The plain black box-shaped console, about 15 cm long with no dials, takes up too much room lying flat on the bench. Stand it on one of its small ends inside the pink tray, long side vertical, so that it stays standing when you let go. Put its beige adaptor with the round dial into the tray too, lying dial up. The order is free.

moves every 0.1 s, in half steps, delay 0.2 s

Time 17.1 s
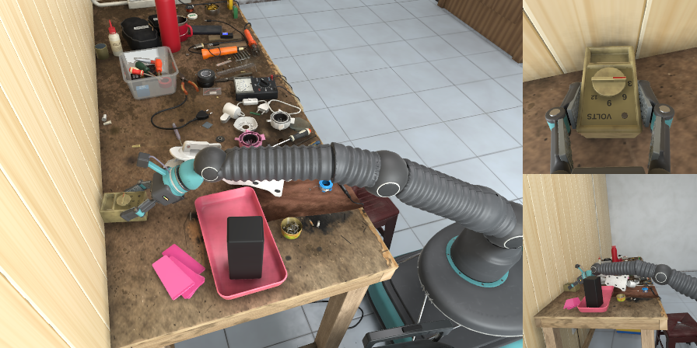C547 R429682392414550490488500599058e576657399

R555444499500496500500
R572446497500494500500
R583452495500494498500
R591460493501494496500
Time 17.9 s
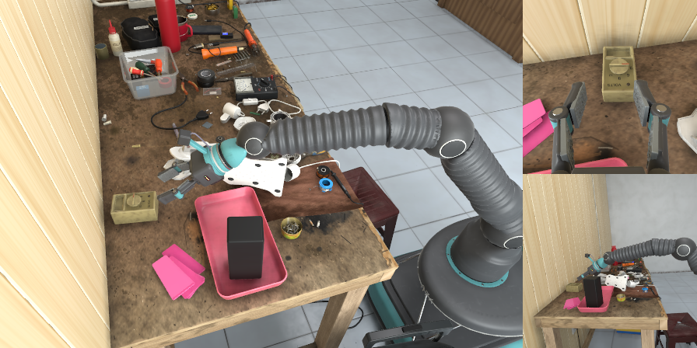C547 R460662391415550483480499598038e605621400

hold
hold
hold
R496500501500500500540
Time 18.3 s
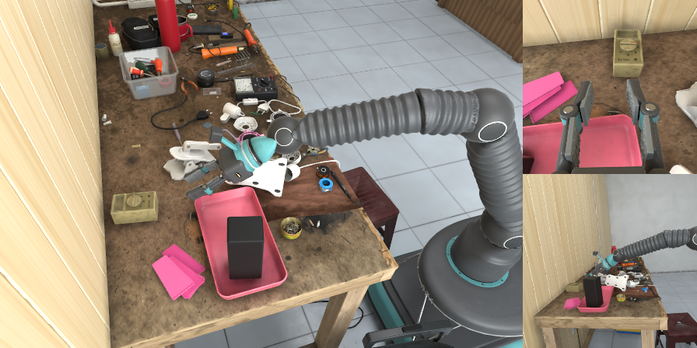C547 R468662390416550481478499598038e613616401

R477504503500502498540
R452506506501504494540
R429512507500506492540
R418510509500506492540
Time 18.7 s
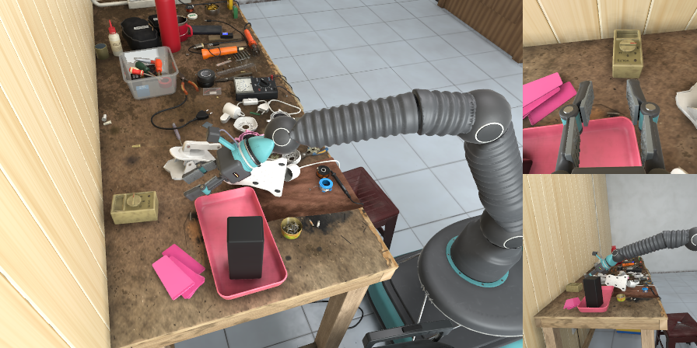C547 R463662391417552483479499598038e607619401

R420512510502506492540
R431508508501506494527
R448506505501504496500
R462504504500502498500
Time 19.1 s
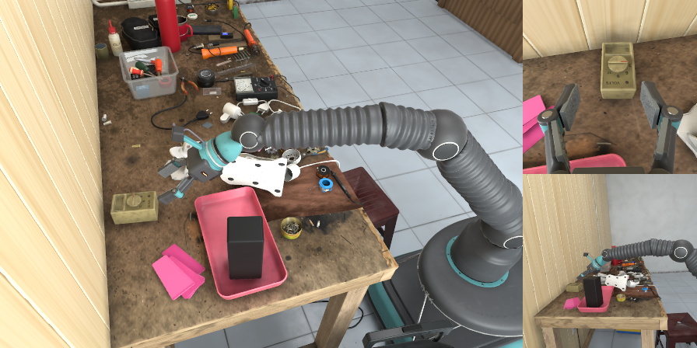C547 R448664392419557486483500599078e590635400

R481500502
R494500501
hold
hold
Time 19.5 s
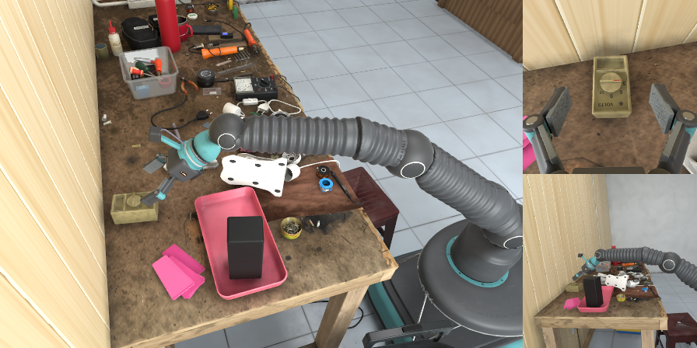C547 R442665393420559487484500599086e584643400

R500500500
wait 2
R492518498
R482538498500502500500
R474554497
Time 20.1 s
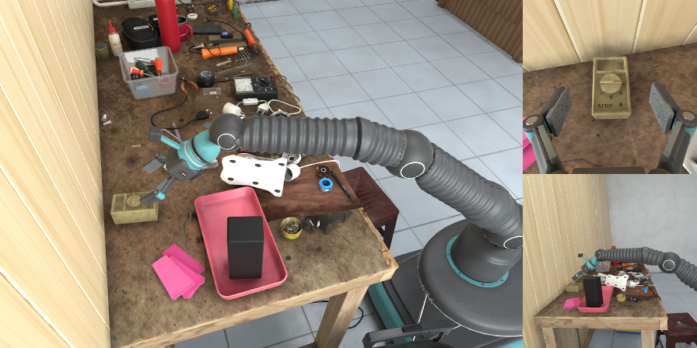C547 R441665393420558488485500599086e583644400

R472554496
R474548497500500500500
R478542497
R484532497
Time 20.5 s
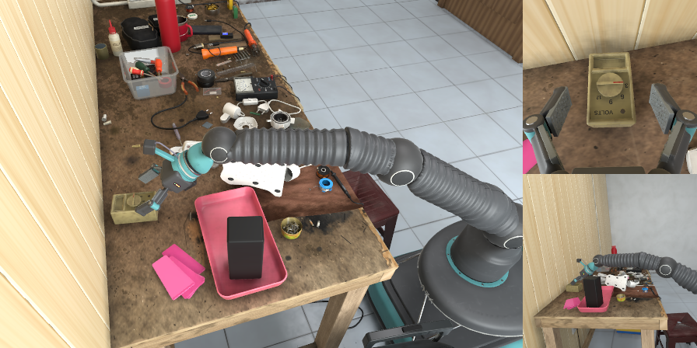C547 R436677392420559488485500599086e578652400

R488524498
R494512499
hold
hold
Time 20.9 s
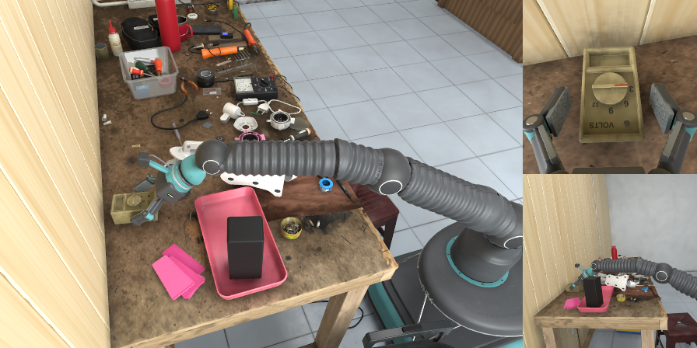C547 R433683392420559488485500599086e575657400

R500498500500500500460
R500498500500500500460
R500500500500500500460
hold
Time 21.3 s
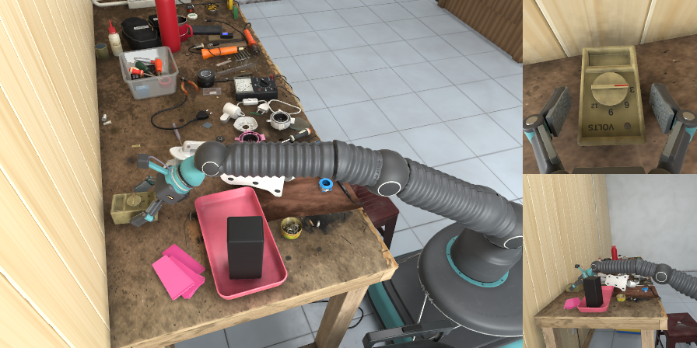C547 R433683392420559488485500599086e575657400

R502500500500500500464
hold
hold
hold
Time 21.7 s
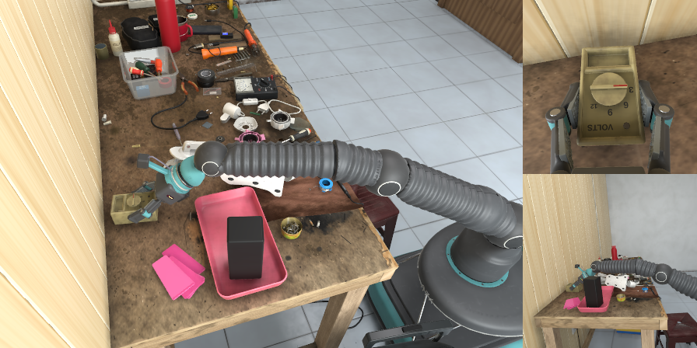C547 R433683392420559488485500599058e576657400

R508480502
R520458502
R541438500500498500500
R560438496500496500500
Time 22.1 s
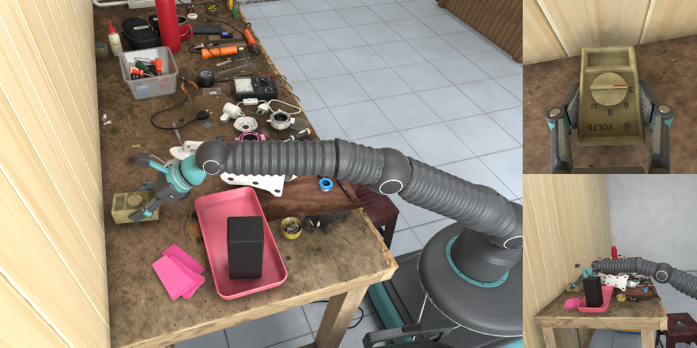C547 R435679392420559488485500599058e577653400

R578440496500494500500
R591448495500494498500
R598456492500492498500
R602466491500492498500
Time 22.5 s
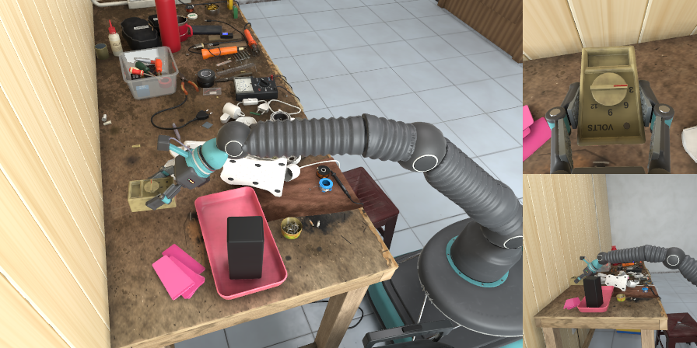C547 R450667391420559485482500598058e593632400

R604482491500490498500
R604498489500490498500
R601522487498490498500
R593540487498490500500
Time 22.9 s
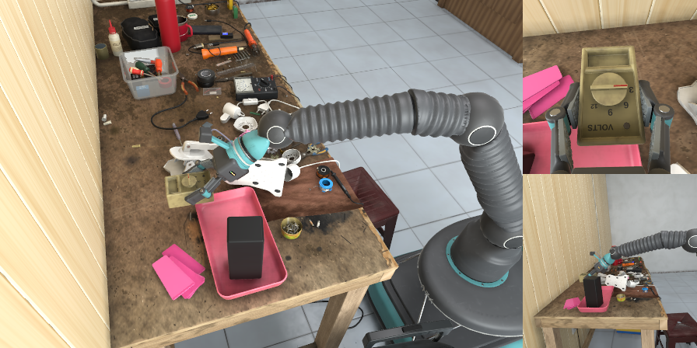C547 R476663389422559480475500597058e614615401

R570554490500492500500
R546558493500494498500
R525556497500496498500
R510544500
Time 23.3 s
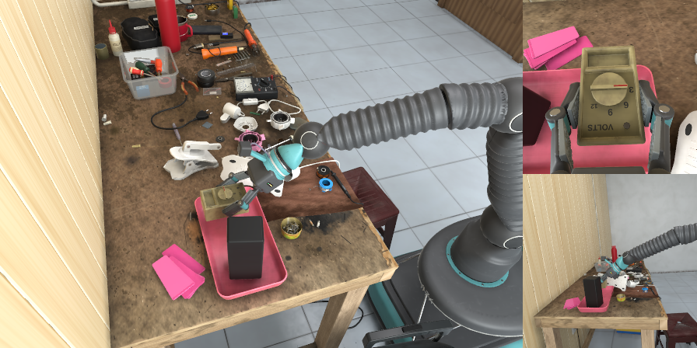C547 R489673387423559476470500595058e625609401

R502526500
hold
hold
hold
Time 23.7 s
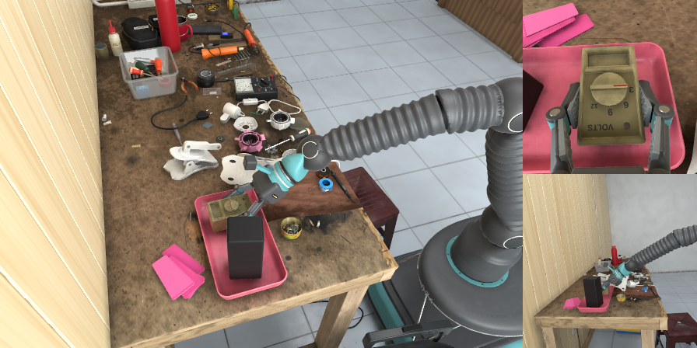C547 R490680387423559475469500595058e624609401

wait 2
R500502500
R500506500
R500508500
R500508500
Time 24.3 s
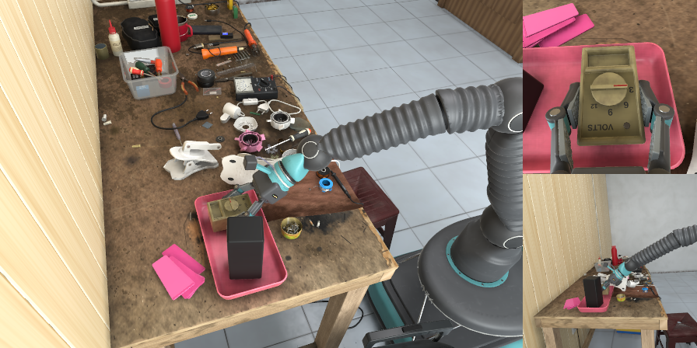C547 R490680387423559475469500595058e624610401

R500508500
R502508500
R502508500
R500498500
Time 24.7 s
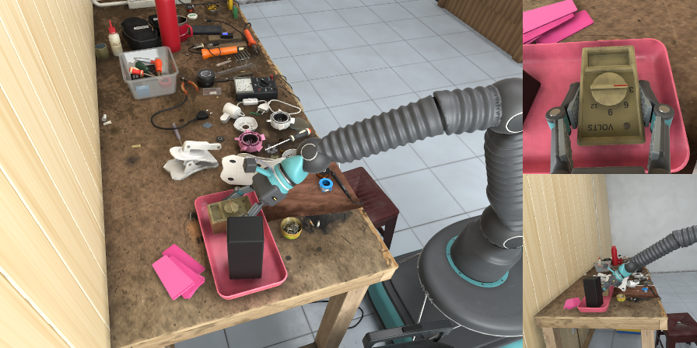C547 R490682387423559475469500595058e623610401

hold
hold
hold
hold
